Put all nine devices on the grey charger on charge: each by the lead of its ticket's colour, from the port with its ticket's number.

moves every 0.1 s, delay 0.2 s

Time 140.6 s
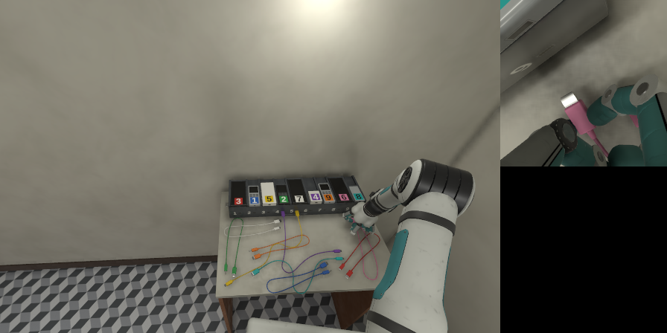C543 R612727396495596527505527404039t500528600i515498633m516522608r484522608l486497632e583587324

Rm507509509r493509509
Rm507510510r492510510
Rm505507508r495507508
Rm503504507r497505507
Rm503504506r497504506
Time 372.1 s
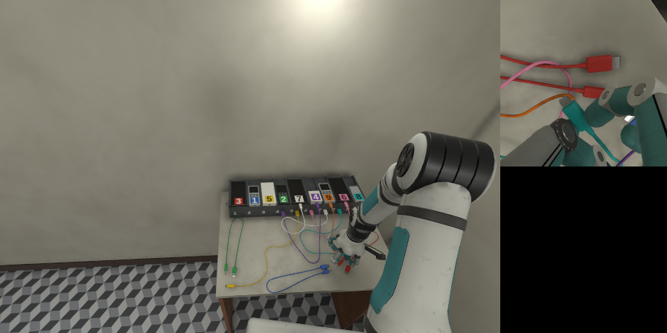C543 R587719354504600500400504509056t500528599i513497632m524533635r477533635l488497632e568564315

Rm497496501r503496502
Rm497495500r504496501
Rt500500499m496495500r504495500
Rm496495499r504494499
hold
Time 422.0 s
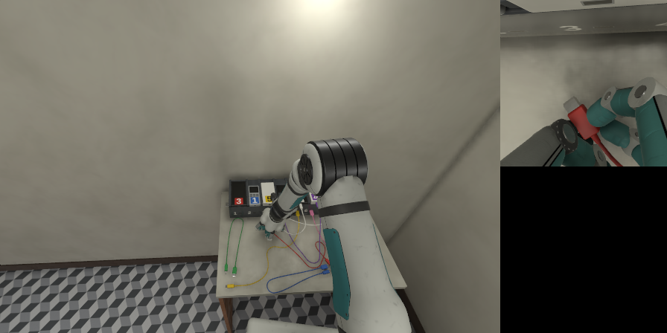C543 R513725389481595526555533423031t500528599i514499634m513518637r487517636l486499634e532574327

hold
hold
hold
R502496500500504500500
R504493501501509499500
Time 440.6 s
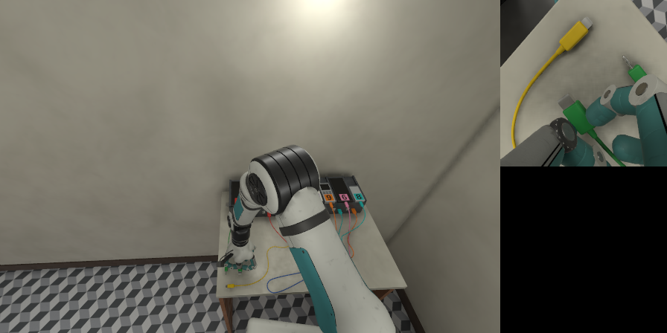C543 R485725345498597478510522597046t500528600i514498633m519526620r481526620l486498633e509573318

hold
hold
R500497499t500500498m501502503r499502503
R500495499t500500499
Rm501502503r498502503
Rt500500501m502502503r498502503
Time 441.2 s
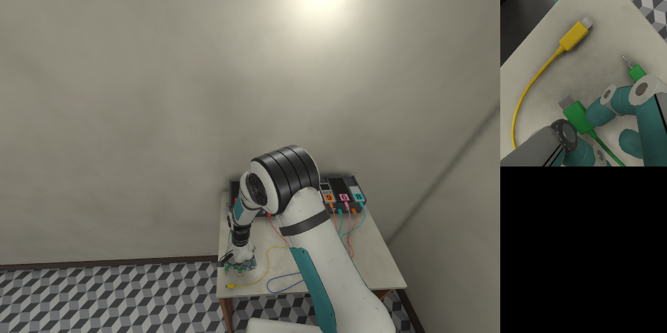C543 R485725345498597478510522597054t500528599i514498633m523532629r477531629l486498633e509573318

Rm502502503r498502503
Rm502502503r498502503
Rm497497502r503497502
Rt500500499m497497502r503497502
Rm497497502r503497502
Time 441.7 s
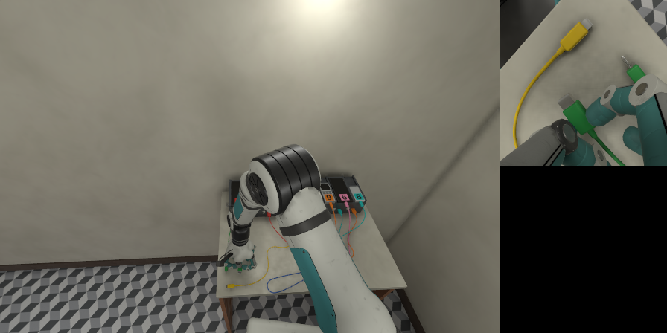C543 R485725345498597478510522597060t500528600i514498633m525535633r475534633l486498633e509573318

Rm498496502r503496502
Rm498496502
Rm497496501r503496501
Rt500500501m496495500r503495500
Rm496495499r503495500
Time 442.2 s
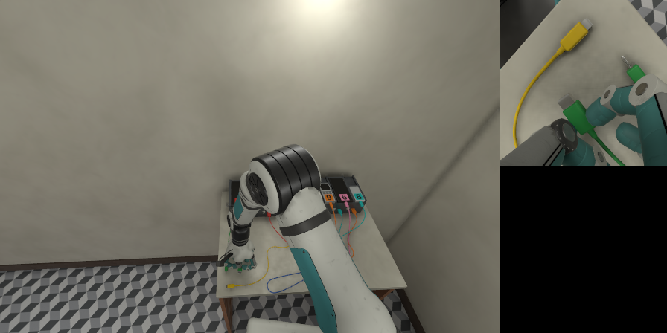C543 R485725345498597478510522597050t500528599i514498633m521529637r479529636l486498633e509573318

Rm496494499r504495499
hold
hold
Rt500499499m497496501r503496501
Rm497496501
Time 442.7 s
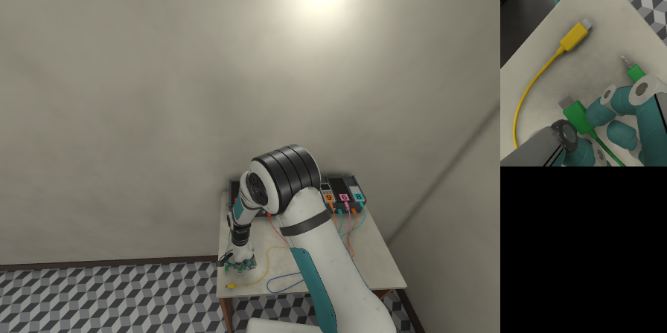C543 R485725345498597478510522597040t500528600i514498633m516522636r484523635l486498633e509573318

Rm496494498r504494498
Rm495493496r504493496
Rt500501501m495493495r505493496
Rm495494496r504494497
Rm496494497r504495497
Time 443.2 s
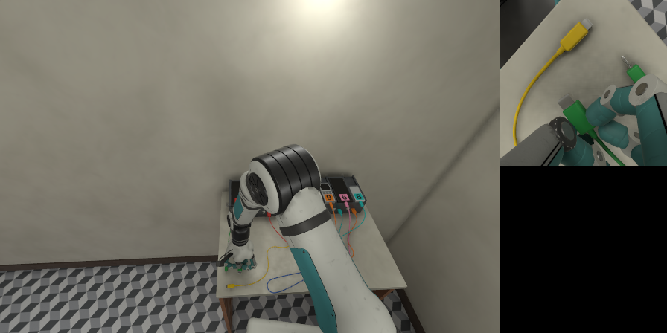C543 R485725345498597478510522597027t500528599i514498633m511514633r489515633l485498633e509573318

Rm496495497r504495497
hold
hold
R511497500501494500500t500499499
R522494500502486500500
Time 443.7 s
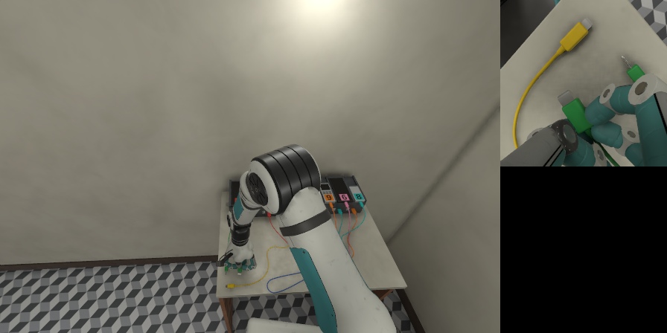C543 R485725345498597478510522597022t500528600i514497633m509511632r491511632l486496634e509573318

R532491500504475500500
R538490501505465500500
R538491502504461500500t500501501
R534492504503461500500
R527493510504460499500
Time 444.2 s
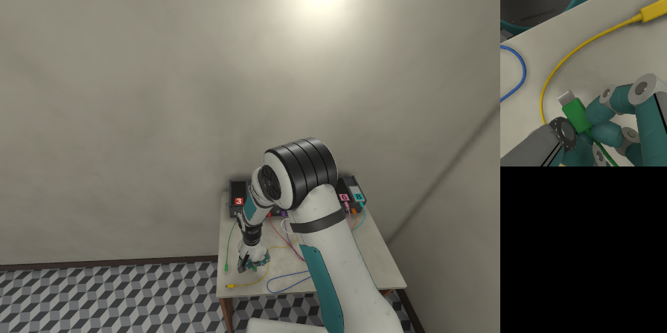C543 R502721346507599486461516591021t500528599i514496633m509511632r491511632l486496634e515566316

R521494516504460499500
R513496520504461499500
R508497523504461499500
R504498524504460498500
R502498523504461497500
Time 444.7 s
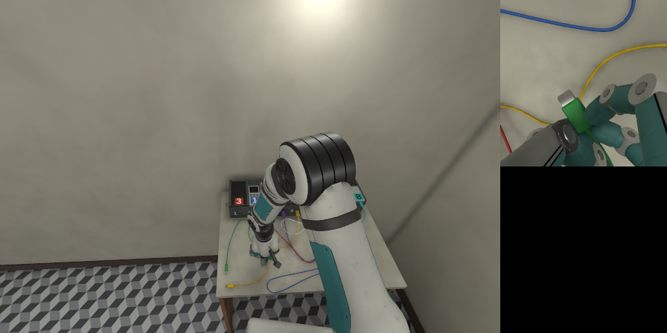C543 R512719355513599499412512547022t500528600i514496633m509511632r491511632l486496634e519564315

R501499524504461497500
R500499524504461496500
R499500524503461495500
R498500525503461495500
R496501525503461495500
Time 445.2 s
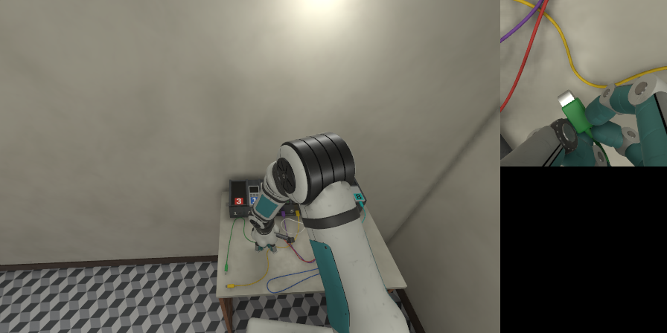C543 R512718369513598516405517474022t500529600i514496633m509511632r491511632l486496634e520565317

R493503524503461494500
R490504525504461493500
R488505526504462493500
R486506528504462493500
R485507529505463493500
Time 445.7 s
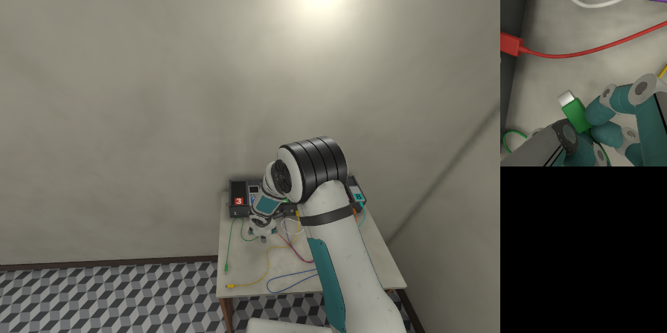C543 R507721385507595530457530415022t500529600i514496633m509511632r491511632l486496634e519571321

R486506525504471494500
R489504519503481496500
R495501510503490498500
hold
hold
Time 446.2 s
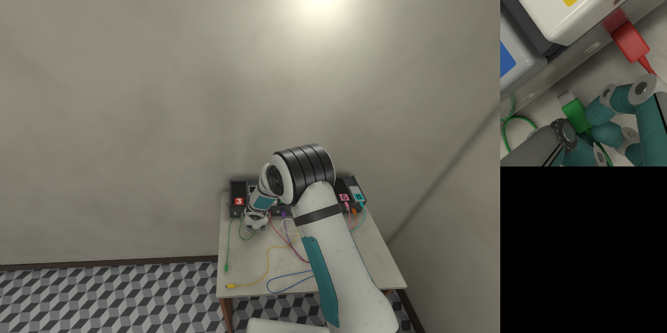C543 R501724397500593538503538407022t500529600i514496633m509511632r491511632l486496634e518578325

hold
R500499503500501502500
R500500507
R501500507500500501500
R501499504
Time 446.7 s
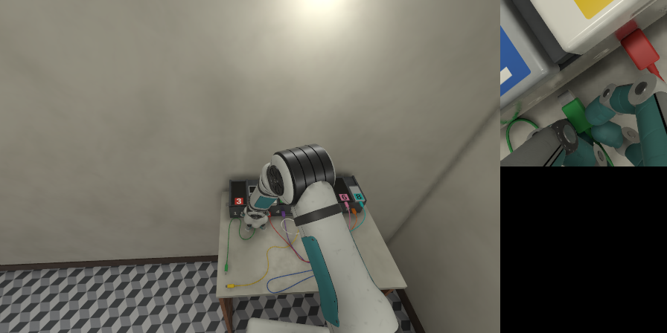C543 R500724399499592538502538408022t500529600i514496633m509511632r491511632l486496634e518578326

R501498503501500501500
R501497504503500501500
R501497504504500500500
R500497503504500500500
R500498504504500500500
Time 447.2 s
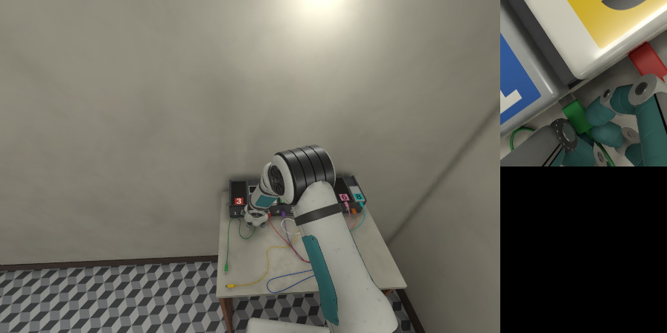C543 R501724401498591540502540409022t500528600i514497633m509512632r491512632l485497633e519579327

R500497505504500501500
R500497504504500501500
R501497505504500500500
R501497506504500500500
R500496506504500500500
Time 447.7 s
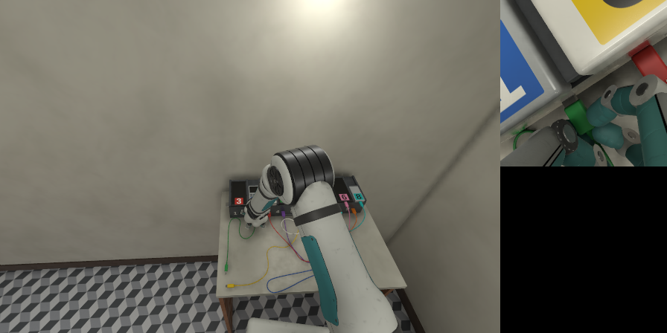C543 R500724402498589545502545411024t500529600i514498633m509513632r491513632l486497633e518579327

R500496508504501501500
R500496509
R500495510502500500500
R500496510
R500497509
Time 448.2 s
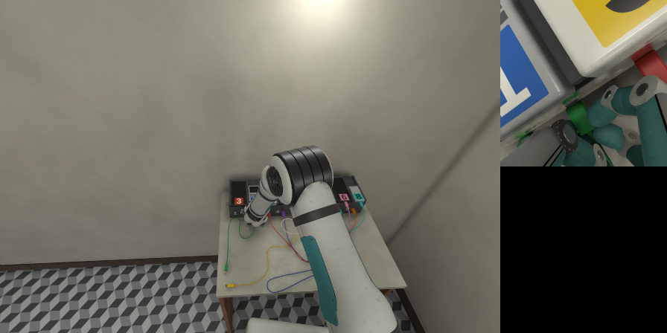C543 R500724404498587549501549413025t500528600i515498633m509514633r491514633l486498633e518580327

hold
hold
R500498503t500499500
R500498499i496499498m498496498r501496498
hold
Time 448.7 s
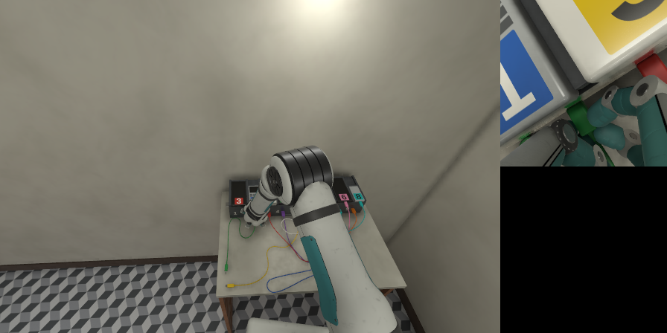C543 R500724404498587549502549413025t500528600i515498633m509514632r491514632l486498633e518579327

R501498500i496501497r502498499l504501497
hold
Rt500500499m498498499
Ri502499500m501502500r499502500l498499500
hold
Rt500500499
Ri504498503m503504503r497503503l496498503
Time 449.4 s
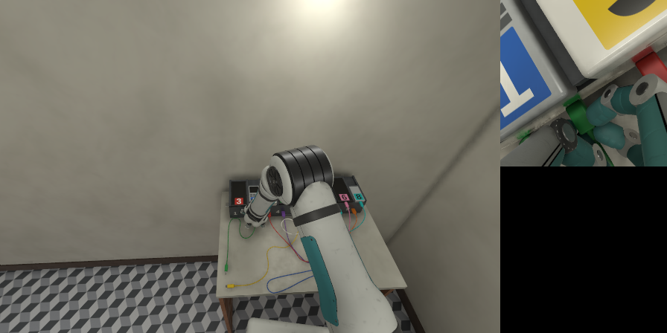C543 R500723403498587549502549413026t500528599i515497633m510515632r491515632l485497633e518579326

Ri504498503m503503503r496503503l496498503
Rt500500501i504498503m504503503r495502503l496498503
Ri504498503m503503502r496503503l496498503
Rt500500502i504498503m503504502r497504502l496498503
Ri504498502m503504502r498504502l495498502
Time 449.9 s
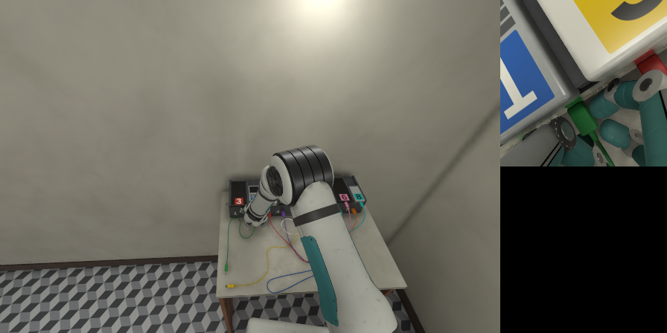C543 R500723403498587550502550413033t500528599i520495636m514518635r486518636l480494636e518579326

Rt500500499i504498502m503504502r498504502l495498502
Rt500500499i505498502m503504502r497504502l495498502
Ri505498502m503504502r497504502l495498502
Rt500500499i505498502m503504502r497504502l495498502
Rt500500501i520493506m512517505r488517505l480492506
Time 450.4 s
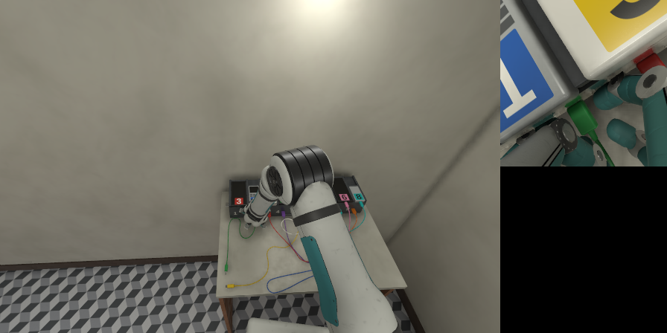C543 R500723403498587549502550413042t500528599i527492639m518524638r483524639l474492640e518579326

R501495495i520493505m512517505r488517505l480491506
R501490491i521492505m513518504r487518504l480490505
R501483488i521491502m512517502r487518502l480489502
R502477485i522492500m510514501r489515501l480488501
R502471483i520493499m508511501r492511501l478493499
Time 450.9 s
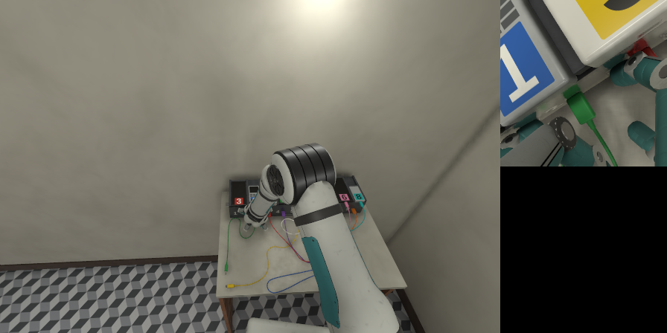C543 R500719400498587550502550413076t500528600i550483646m533545644r468545645l452483646e518575324

R502468483i514496500m505508501r494508501l483497500
R502471486i508498501m504506502r495506501l488500500
R502477490i506499501m504505501r496506501l492500501
R502487494i506498501m504505501r496506501l493499501
Ri506498500m505506500r496506500l494498500
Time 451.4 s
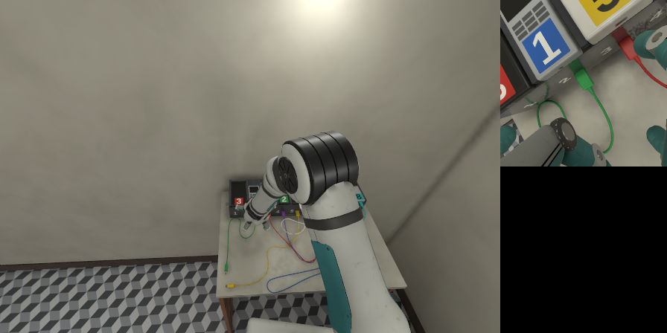C543 R501704393498587550502550413099t500528600i572476646m542559646r457559646l427476646e521562314

Ri506498500m504506500r496506500l495498500
Rm504506500r496505500
Rt500497514i485505499m492490499r508489499l516505499
Rt500481539i455515481m474464481r527463481l545515481
Rt500476541i449517464m470458464r531457464l551517464
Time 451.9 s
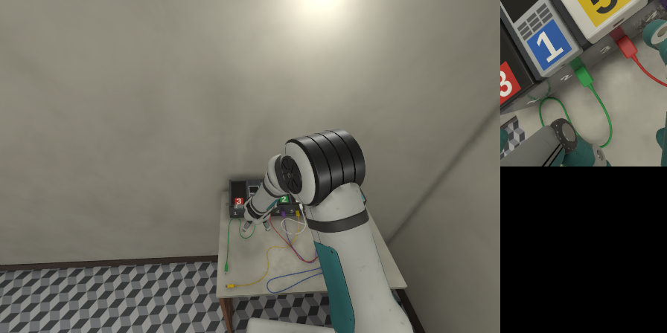C543 R501704393498587550502550413109t500528603i577475647m547565647r453565647l423475647e521561313

Rt500476531
Rt500486513r508489478l513504478
hold
Rt500498501i499500496m499499496r501499495l501500495
Rm499499497
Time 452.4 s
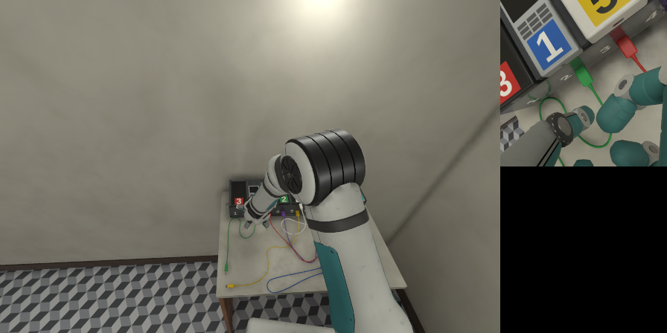C543 R501704393498587550502550413022t500501646i526492612m517523612r483523612l473492612e521561313

hold
Rt500506494i492503503l508503503
Rt500521479i492503503l508503503
Rt500520479i502499507l498499507
Rt500517478i507497508l493498508
Rt500510480i509497509l492497509
Rt500507480i506498507l495498507
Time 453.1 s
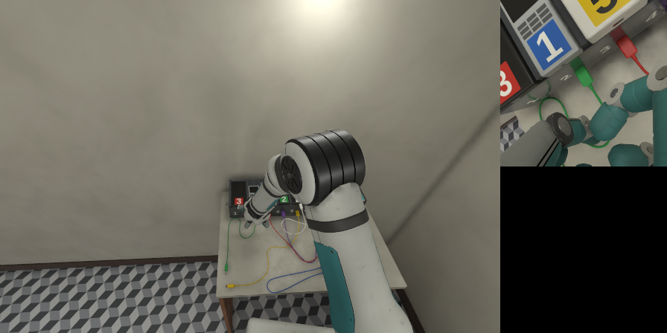C543 R501704393498587550502550413031t500517630i520494613m516522609r484522608l480494612e521561313

Rt500504481i504499507l496499507
Ri504499506l496499506
Ri504499506l496499506
Ri504499506l496499506
Ri504499506l496498506
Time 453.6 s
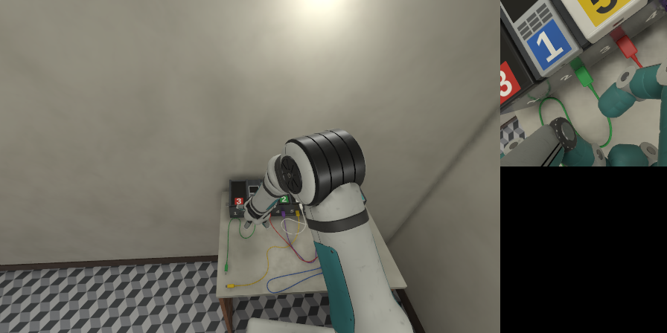C543 R501704393498587550502550413039t500528601i531490626m516522608r484522608l470490625e521561313

Ri504499506l496498506
Ri505498505l495498505
R500499498500499500500i505498505l495499505
R498497491500496499500i506498505l495499505
R495496482498491497500i505498505l495499505
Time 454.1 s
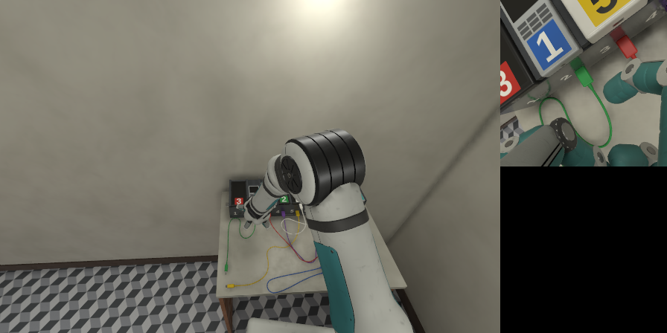C543 R501704393498587550502550413039t500528600i538488634m516522608r484522608l463488634e521561313

R491501470495484495500i506498504l495498505
R487508461493477493500i506498504l494498504
R487511461494474493500i506498504l494498504
R489511464494475494500i506498504l494498504
R491509467496476493500i506498503l494498503
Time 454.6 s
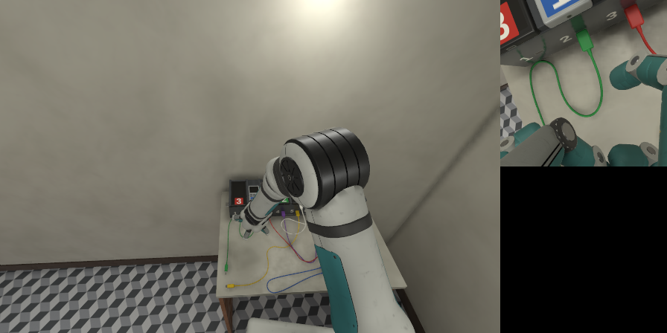C543 R495705379492591541531542414039t500528600i546485641m516522608r484522608l455485641e519558309

R491508470497476493500i506498503l493498503
R491508471494477497500i505498502l494498503
R492508471492478501500
R492508472494477500500
R491509470497475498500
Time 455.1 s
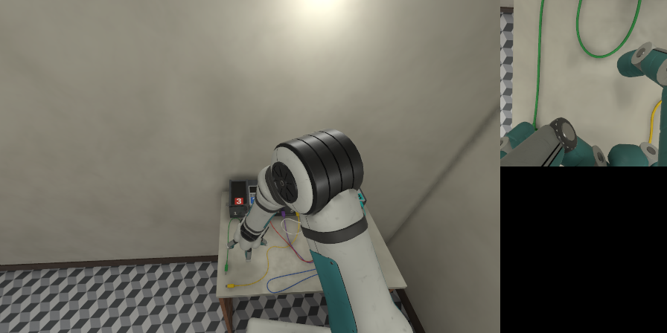C543 R489710362485595527570529435039t500528600i555482646m516522608r484522608l445482646e517558308

R489510466498473498500
R488511463497471499500
R487514459496469499500
R486516456495469500500
R489516467496476501500
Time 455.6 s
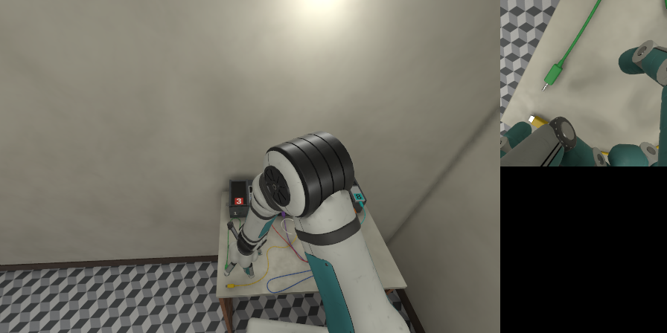C543 R482716343479597511594523475039t500528600i556482646m516522608r484522608l444482647e512560307

R495516481497486501500
R499510492499494500500
R500502497
hold
hold
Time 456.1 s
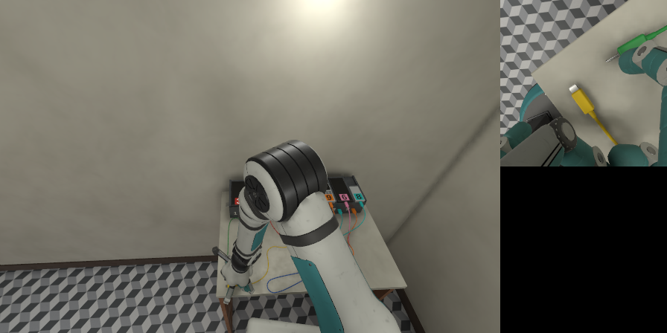C543 R478724331477597499597523504039t500528600i556481646m516522608r484522608l444482647e507564309

Rt500500501
hold
hold
Ri495502501l506502500
Ri497501501l503501501
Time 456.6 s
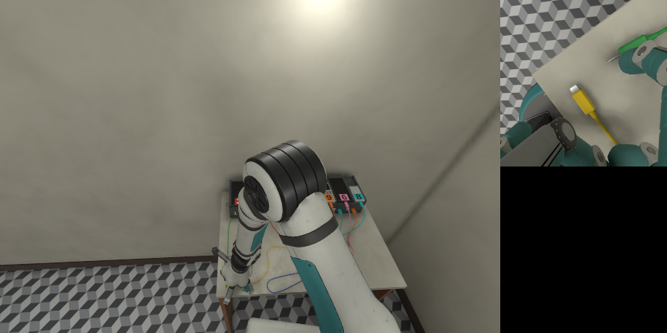C543 R478724331477597499597523504039t500528601i556481646m516522608r484522608l444482647e507564309

Ri496502501l505502500
Ri493503499l507502499
Ri493503499l507502499
Ri493502499l507502499
Ri493502499l507502499
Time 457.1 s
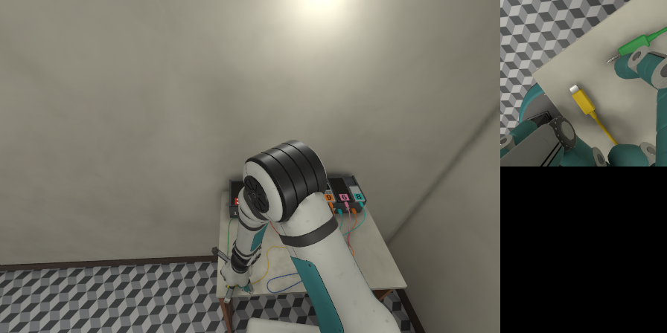C543 R478724331477597499597523504039t500528601i550484647m516522608r484522608l451484647e507564309

Ri493502499l507502499
Ri493502499l507502499
Ri493502498l507502498
Ri493502498l507502498
Ri493502498l507502498
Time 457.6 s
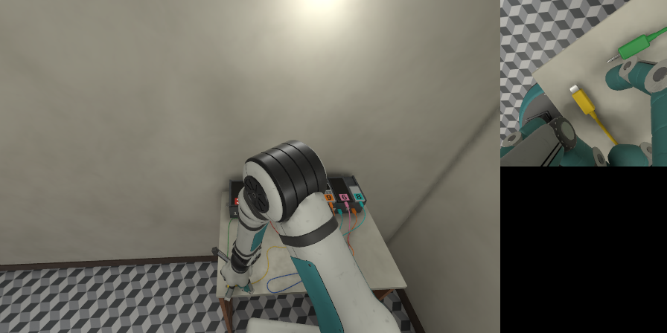C543 R478724331477597499597523504039t500528601i539487645m516522608r484522608l461487645e507564309

R501501499i492503497l508503497
R502509499i492503497l508503497
R502516498i492503497l508503497
R501514498i492502497l508503497
R501509499i492502496l508502496
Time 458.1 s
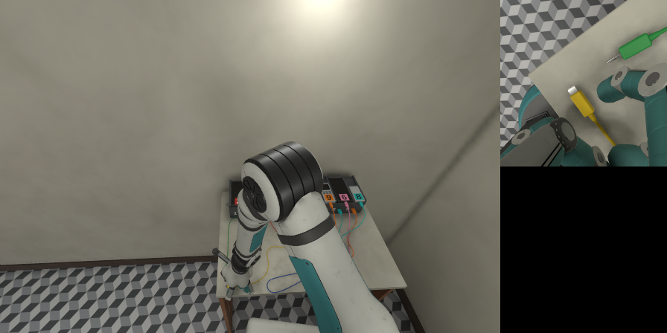C543 R478728331477597499597523504039t500528601i528491641m516522608r484522608l472491641e506567312

R502506499i493502496l507502496
R502506499i493503496l507502496
R501505499i493503496l507502496
R501503499i493502496l507502496
Ri493502495l506503495
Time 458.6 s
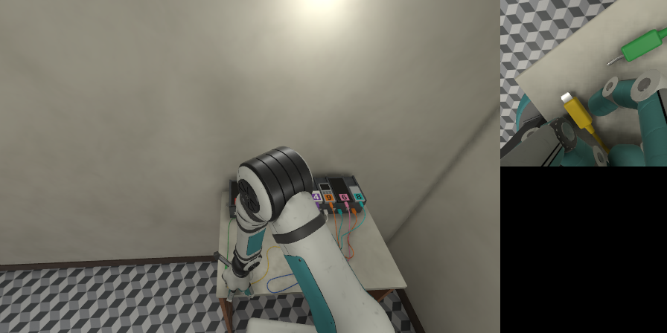C543 R478732331477597499597523504039t500528601i517494635m516522608r484522608l483494635e504571314

Ri494503495l506503495
Ri494503495l506504495
Ri494502495l506503495
Rl506501495
hold
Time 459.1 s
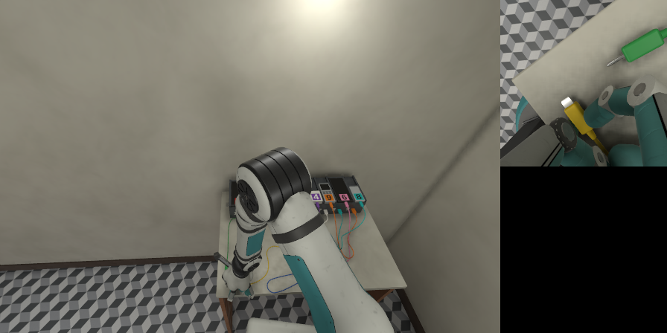C543 R478732331477597499597523504039t500528601i513498631m516522608r484522608l487498632e504571314

R500497499
R500494499
R501491498
R502489498
R501489499
